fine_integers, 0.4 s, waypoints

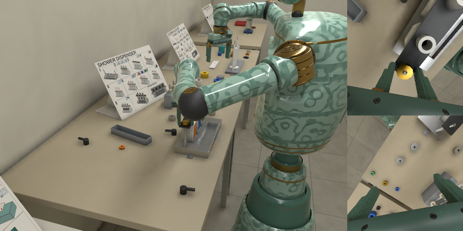R 363 -328 275, 1 1 -100, 64 77 1, 110. L 402 127 144, 0 0 -100, -94 -33 0, 39. Base. Camera 124 1206 730, 26 -86 -45, -96 -29 0
36255,-32765,27504,10584,29465,172,11000,40238,12718,14351,-25603,18205,-72,3911,0,0,0

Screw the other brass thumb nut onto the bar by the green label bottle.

36151,-42231,22232,12523,28663,144,11000,41938,20060,20787,-28628,12984,10,3911,-4,-12,-3
